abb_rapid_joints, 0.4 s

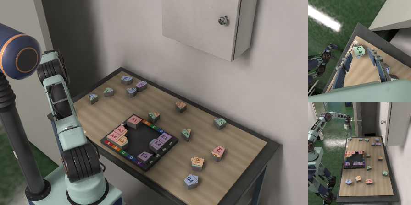R joints -64 62 -10 56 10 62 -81, 367 569 909, 0 1 -100, 71 71 1, 59. Torso joints 408. Base. Camera -397 -698 2094, 57 50 -65, 64 -77 -3
MoveAbsJ [-63.8,62.1,-9.7,56.4,9.9,61.7,-80.5], vmax, fine, tool0;
g_MoveTo 59.1;
Set_torso [408.2];
Set_base [0.0,0.0,0.0];

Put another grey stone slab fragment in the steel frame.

MoveAbsJ [-63.8,63.2,-10.1,56.7,10.6,60.3,-81.0], vmax, fine, tool0;
Set_torso [407.2];
